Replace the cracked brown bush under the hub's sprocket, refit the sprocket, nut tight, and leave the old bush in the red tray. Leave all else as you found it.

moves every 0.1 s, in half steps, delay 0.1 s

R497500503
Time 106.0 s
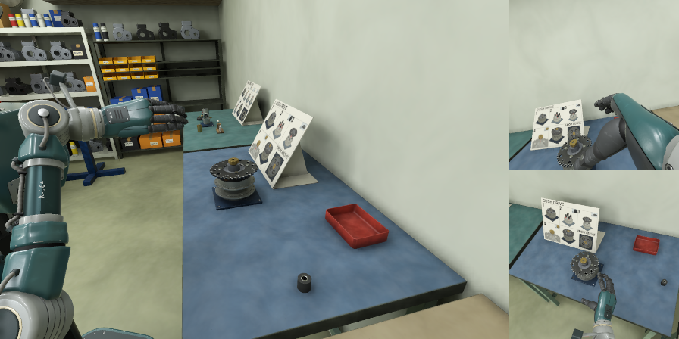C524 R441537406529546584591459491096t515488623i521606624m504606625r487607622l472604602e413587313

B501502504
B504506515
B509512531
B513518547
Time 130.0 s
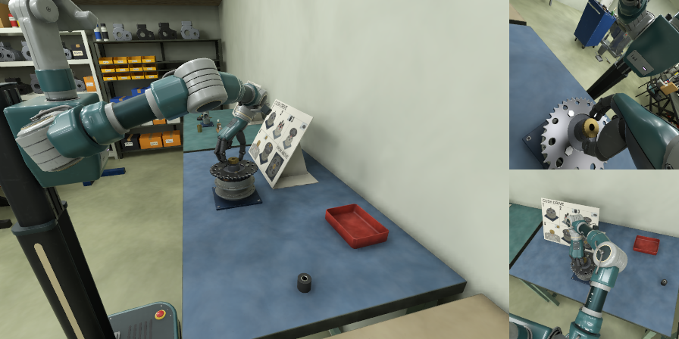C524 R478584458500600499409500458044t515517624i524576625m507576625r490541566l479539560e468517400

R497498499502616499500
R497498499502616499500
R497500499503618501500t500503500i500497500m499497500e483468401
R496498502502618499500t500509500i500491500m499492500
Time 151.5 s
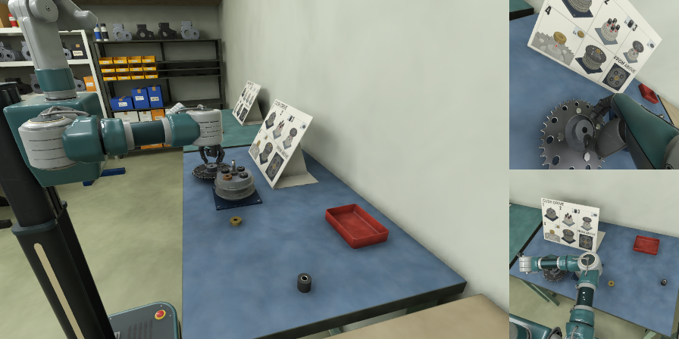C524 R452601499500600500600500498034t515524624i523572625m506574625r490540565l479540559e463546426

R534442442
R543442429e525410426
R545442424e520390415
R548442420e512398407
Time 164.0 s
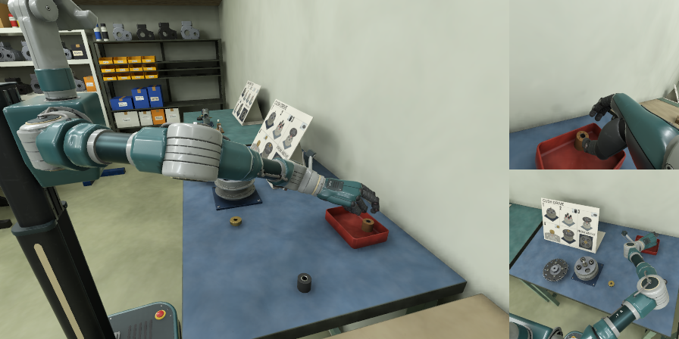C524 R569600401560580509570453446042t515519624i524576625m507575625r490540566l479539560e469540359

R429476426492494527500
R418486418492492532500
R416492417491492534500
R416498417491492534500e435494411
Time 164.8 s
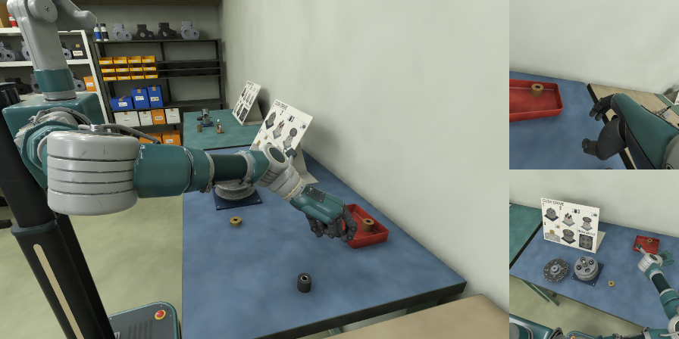C524 R538598369522598503589482458043t515518624i524576625m507576625r490540566l479539560e448532325

R429522426494492531500e442528451
R441526440495494524500
R459526461496494517500
R475522478498496510500
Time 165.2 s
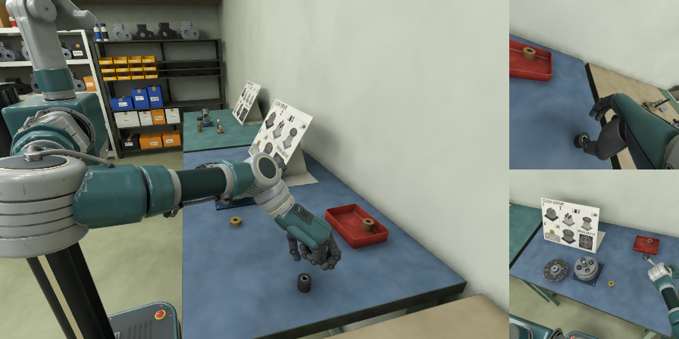C524 R524602356503600500593497463043t515518624i524576625m507576625r490540566l479539560e436536315

R490512491500498504500
hold
hold
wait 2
R496516506
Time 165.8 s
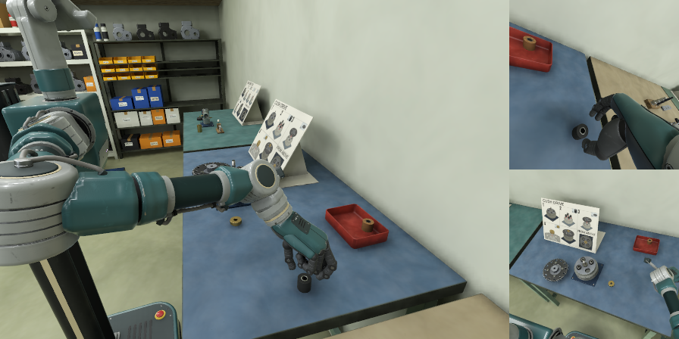C524 R523605354500600500593500464043t515518624i524576625m507576625r490540566l479539560e434537313

R495532509
R495540509
R497530503t500503500i500498500m500497500
R496520502t500508500i500492500m500492500
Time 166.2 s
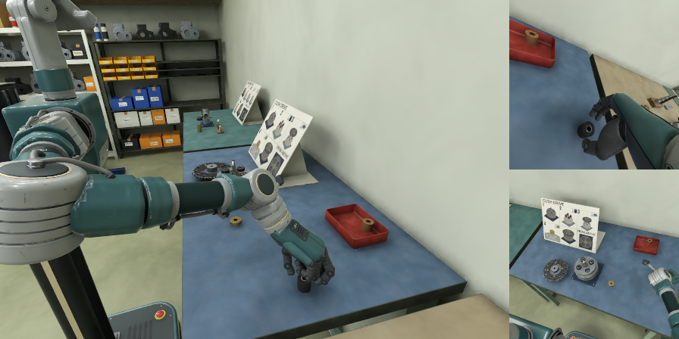C524 R522611355500600500593500464043t515518624i524576625m507576625r490540566l479539560e435538314

R498508501t500511500i500488500m500488500
R498502501t500502500i500499500m500499500
Rt500507498i499497499m499497499r500500499l500500498
Rt501513497i499496499m499496498r500500497l500500497
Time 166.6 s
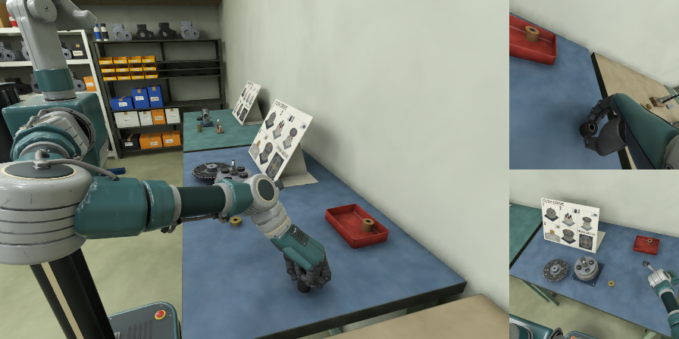C524 R522613355500600500593500464028t515525624i524569625m507568625r490540566l479539560e436538314

Rt501517496i499492499m499492498l501500497
Rt501513497i499493499m500493498r500500497l501500497
Rt501513497i499492498m500493498r500500497
Rl500500498
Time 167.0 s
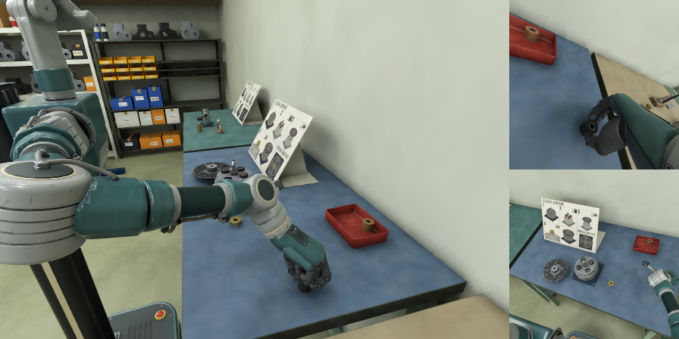C524 R522613355500600500593500464023t515530624i524568625m506567625r490540563l479539556e436538314

R496494502i499492498r500500497l500500498
R496484502l500500498
R496474506
R494470511t501514496r500501497l500501498
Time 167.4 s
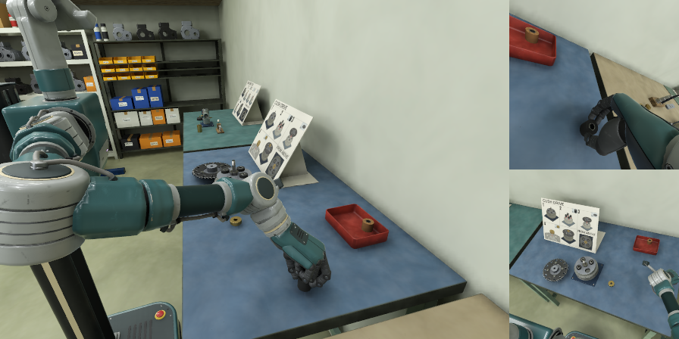C524 R522611355500600500593500464023t515529624i524567625m506566625r490540559l479539554e435538314

R485468526499500498500
R474464546
R462460569498500496500
R452460586498500496500r499501499l500501499e520482515
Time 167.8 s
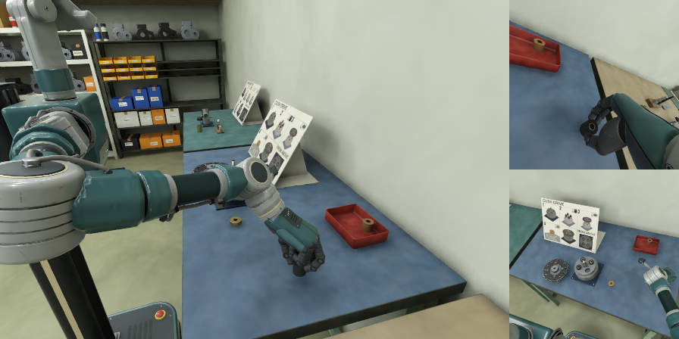C524 R519605361501600500593499464023t515529624i524567625m506566625r490541557l479540552e435537314

R447462599498500494500
R444464603
R443468604498500496500r500502499l500501499
R443468604498500496500
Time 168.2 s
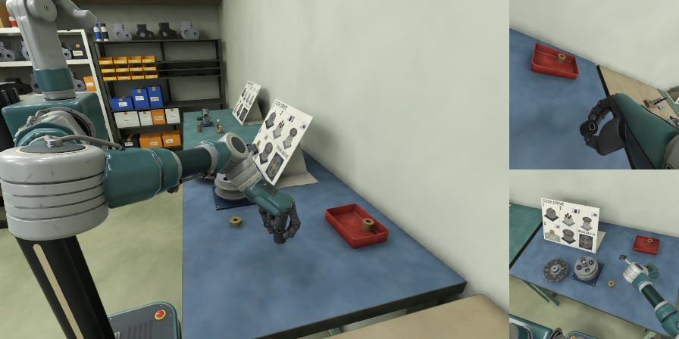C524 R509597380504600499593495464022t515529624i524567625m506566625r490542556l478541551e440534318

R443470605498500494500e556466558
R443472605
R443472604498500496500
R443474604498500496500
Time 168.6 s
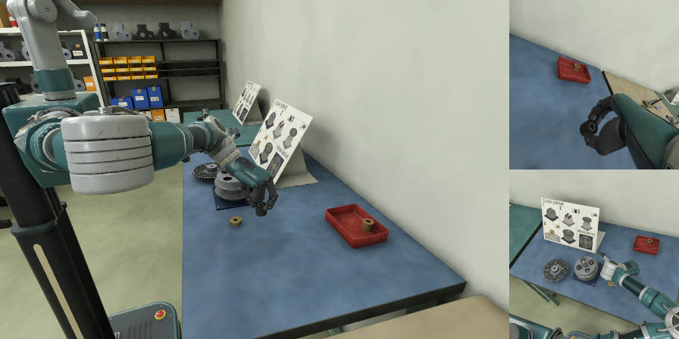C524 R498592400508600497593491464022t515529624i524567625m506566625r490543556l478542550e451528330

R443476605498500494500
R442478606e552468610
R442480606498500496500
R442480606498498496500e534462627
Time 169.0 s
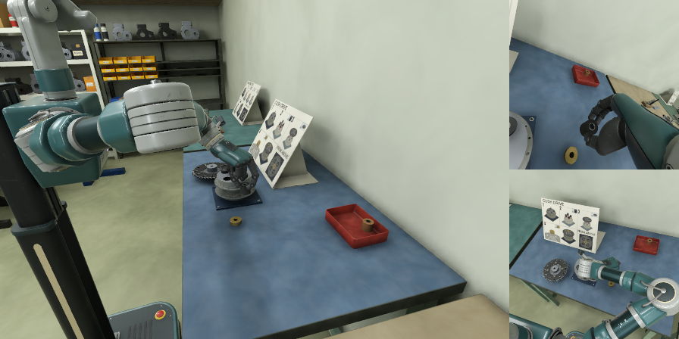C524 R487587421511599496592488464022t515529624i524567625m506566625r490543556l478542550e463522349

R443486605498498496500e517440634
R445488600498500494500e503432636
R451496587e491442624
R459504570499500498500e489466599
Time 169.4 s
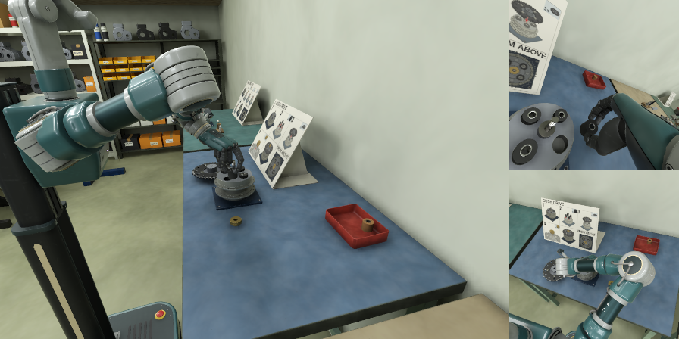C524 R476584441515599494592484464022t515529624i524567625m506566625r490543556l478542550e467511376

R473514544499500498500
R485522522
R494522507
hold
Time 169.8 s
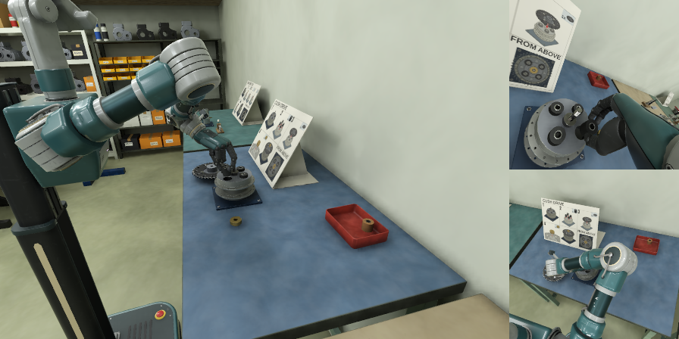C524 R472588449516598493592482464022t515529624i524567625m506566625r490543556l478542550e466507392

R498502501
hold
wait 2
Rt500514496
hold
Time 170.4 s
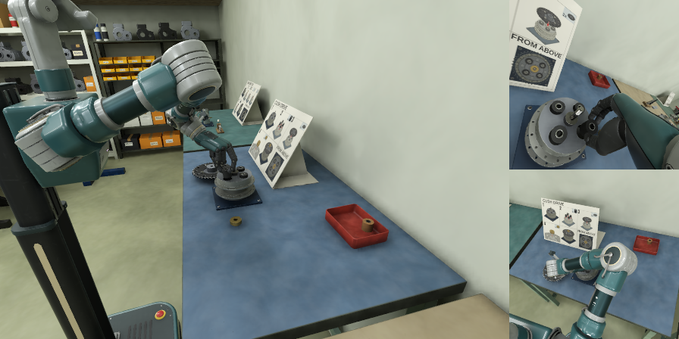C524 R472589449516598494592483464022t515529624i524567625m506566625r490543556l478542550e466508392

hold
R496502502
R497506503499500498500
R498510505500500496500
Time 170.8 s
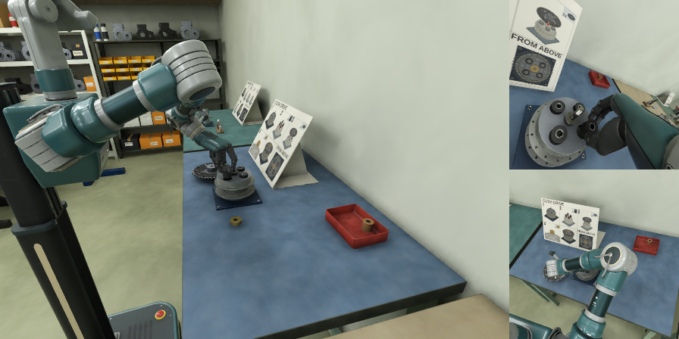C524 R472589449516598494592483464022t515529624i524567625m506566625r490543556l478542550e466509392

R498510505
R494508502
R493504503
R493502503
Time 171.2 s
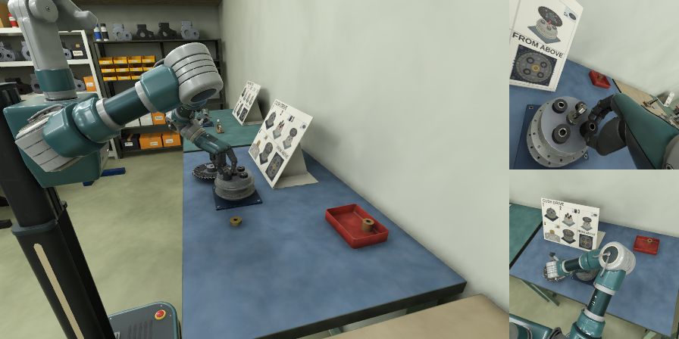C524 R472591449518598494591481464022t515529624i524567625m506566625r490543556l478542550e467510394

R494502502502500504500
R498502501503500507500
R502504499506498513500
R504508498505498517500
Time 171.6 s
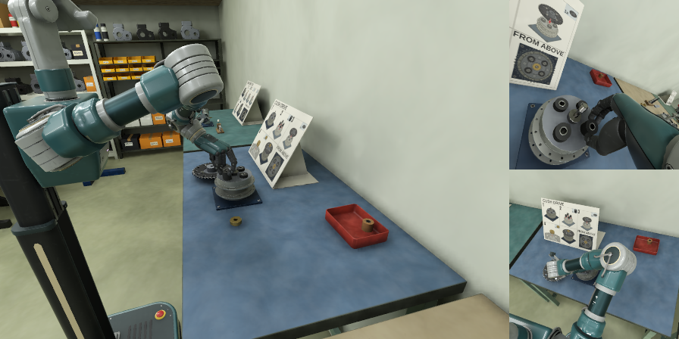C524 R472591449515599495592484464022t515529624i524567625m506566625r490543556l478542550e467510393

R506510498506500519500
R506510498507500517500
R502508499505500511500
R500508500
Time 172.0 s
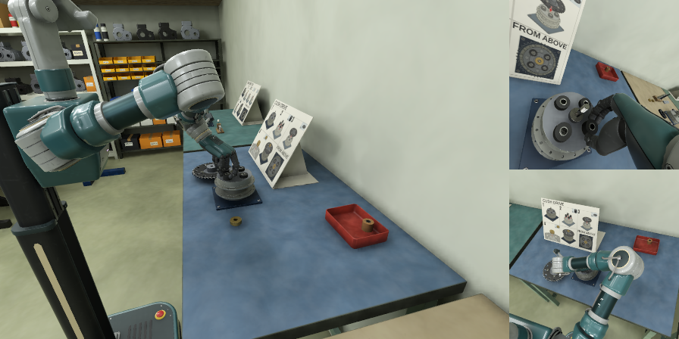C524 R473594449503600500593497464022t515529624i524567625m506566625r490543556l478542550e468512386

hold
hold
hold
R496500502t501511497i499494499m500495499
R496502502t500504499i500498500m500498500
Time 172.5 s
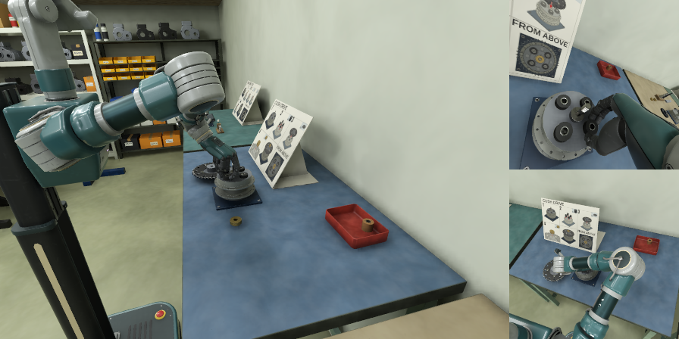C524 R473594449502600500593498464022t515529624i524567625m506566625r490543556l478542550e468513385

Rt500499500i500501500m500501500
hold
Rt500498500i500502499m500502499
R498498501t500499500i500499500m500499500
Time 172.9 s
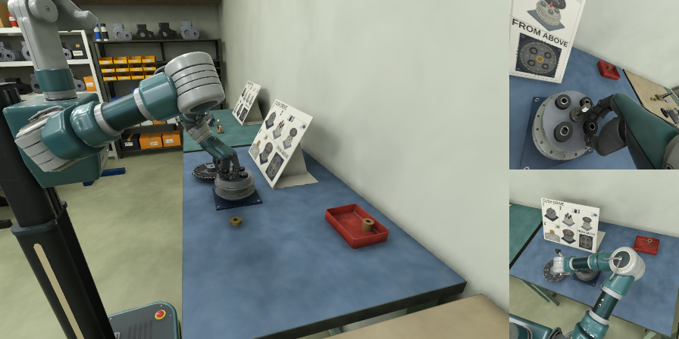C524 R473595449502600500593498464025t515528624i524569626m506568625r490543556l478542550e469514386

R498482501t500497500i500502500m500502500
R498466501t500489500i500507500m500508500r500499502l500499501
R496454502t500486500i500512500m500512500r500498506l501498505
R495450504i500509500r500498504l500498504
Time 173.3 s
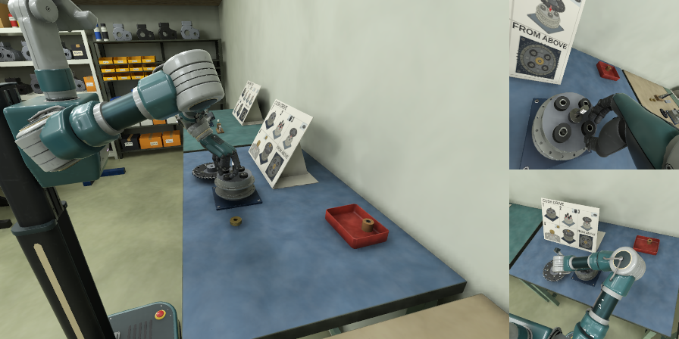C524 R473592449502600500593498464031t514525624i524571625m506571625r490543556l478542551e468512385

R492440512500496500500r500497505l501498506
R489432524500492500500r500498504
R476440554500488500500l501500504
R462460584498484501500r500500502l501500502
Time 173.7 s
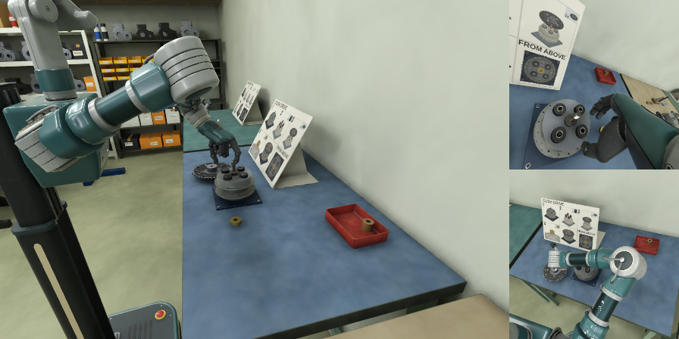C524 R472580451502600500594498466052t514514624i524580625m506580625r490539562l478539557e465506383

R452490606498480501500r500500502l500500502e489490594
R451516608500480500500l500500501e487504601
R452536606501482502500r500501501
R454548601501484502500r500501501
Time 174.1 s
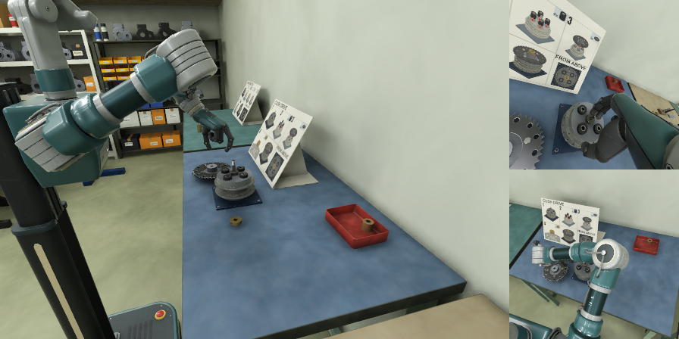C524 R463578472501600500598499480052t514513624i524580625m506580625r490539565l478539560e462505405

R456558600501484502500e493556595
R458564595500484500500e501590587
R462566584502484499500e507618571
R469566568502486499500e505618552
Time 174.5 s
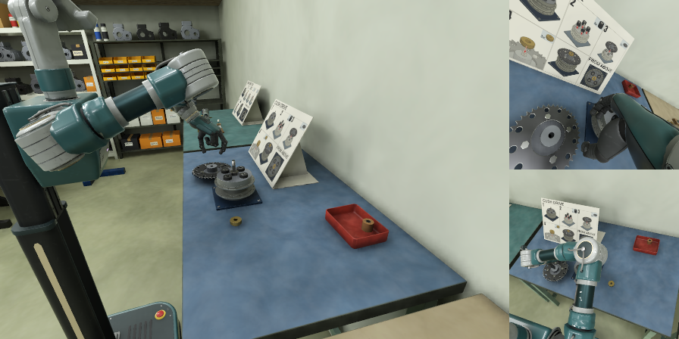C524 R455587489500600499599500489052t514513624i524580625m506580625r490540566l478539560e461515420

R477556547503488501500e502600534
R486544528502492499500e500576520
R492524512502496499500e500544509
hold
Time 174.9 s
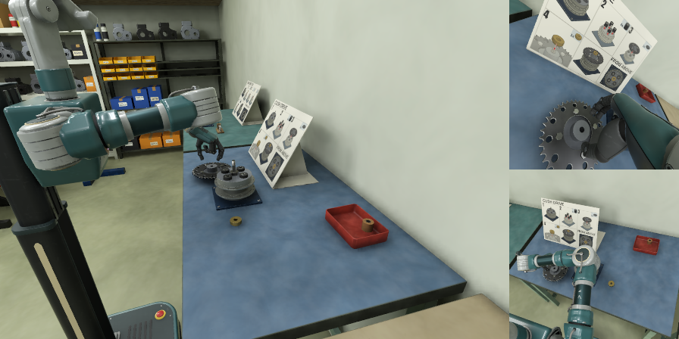C524 R451599500500600500600500497052t514513624i524580625m506580625r490540566l479539560e461535428

hold
hold
R499500498
hold
hold
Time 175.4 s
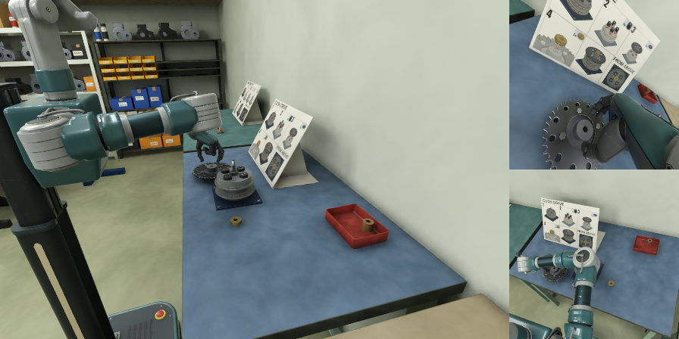C524 R450600501500600500600500498052t514513624i524580625m506580625r490540566l479539560e461537428

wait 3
R499500498
hold
hold
R497500499
hold
hold
R502518499e502526499
R504534498
R504542498
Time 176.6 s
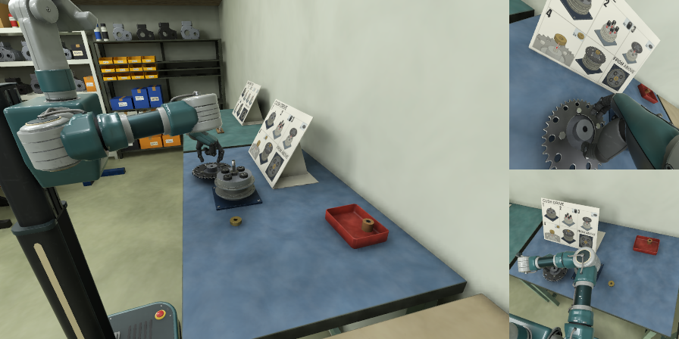C524 R451601501500600500600500498052t514513624i524580625m506580625r490540566l479539560e462538428

R500532500t501503500i500497500m501497500
R496522500t501509500i500492500m501492500
R497510499t500512500i500488500m500488500e501558493
Rt500511500i500488500m500488500
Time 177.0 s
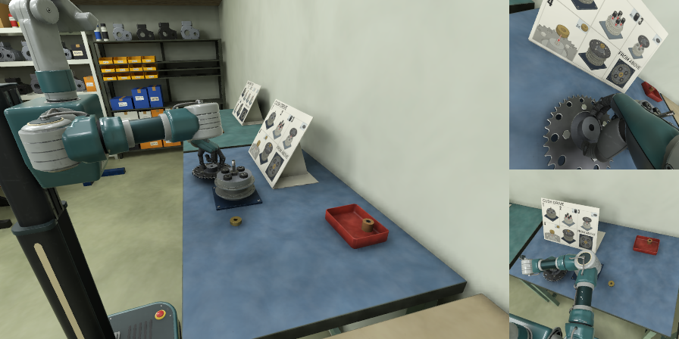C524 R451608500500600500600500498047t515516624i524577625m507577625r490540566l479539560e462543428

R499504498t500499500i500498500m500498500
Rt501515497i498494498m500494497r500500499l500500499
Rt503532490i498487496m499487494r500500497l501500497
Rt504543483i497480494m499481492
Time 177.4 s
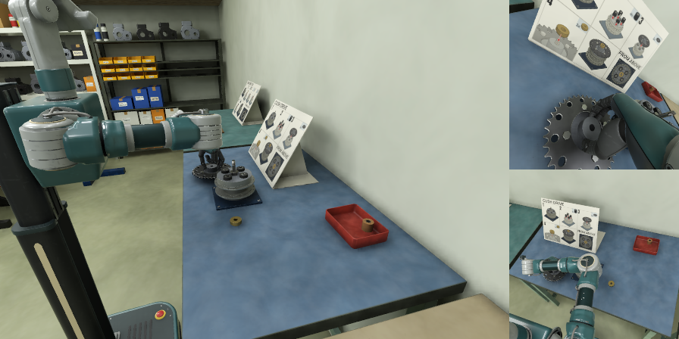C524 R451609500500600500600500498038t515519624i524572626m507572626r490540566l478539560e462549427

Rt504541484r500500497
R499500498t504542483i497478493m500478492r500500497l501500497
R499498498t504541483
R499496498r500500497
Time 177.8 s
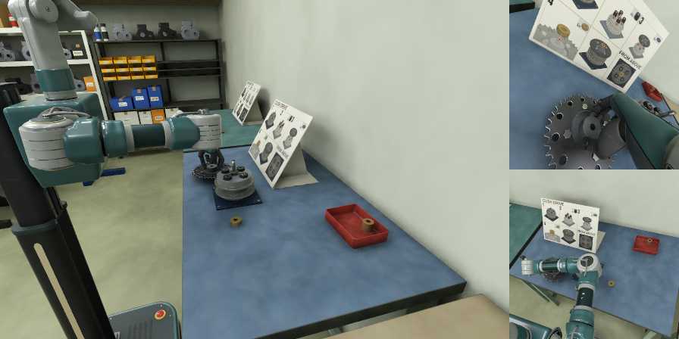C524 R451609501500600500600500498035t515522624i524572625m506572625r490540562l479539556e462549427

R499492498r500500497l500500498
R499486498
R499476498
R497464499m498478491r500501498l500501498
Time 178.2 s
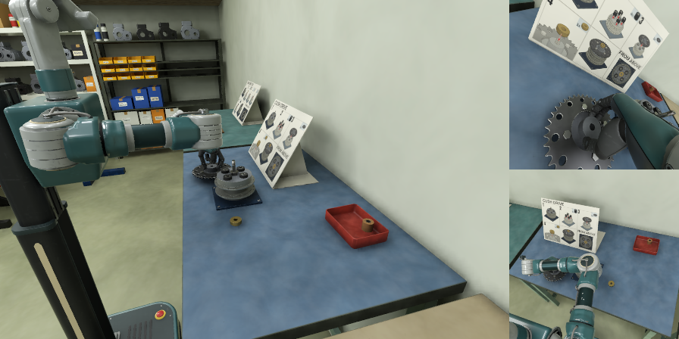C524 R451608500500600500600500498035t515522624i524571625m507572625r490540559l479539553e462549427

R498448496500502500500
R503428492500504500500
R510412483500508500500r499501499l500501499
R517402469500512500500e512426473
